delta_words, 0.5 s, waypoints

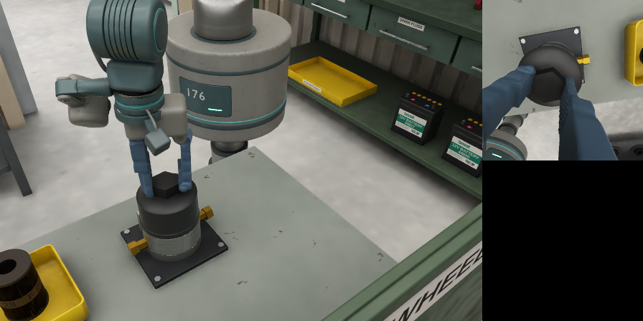R -132 429 475, -1 100 1, -99 -1 -16, 38. Base. Camera 567, 1 62 78, 100 -1 0

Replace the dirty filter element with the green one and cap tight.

R right 1 ccw 1 tipright 1 open 27 B500500500
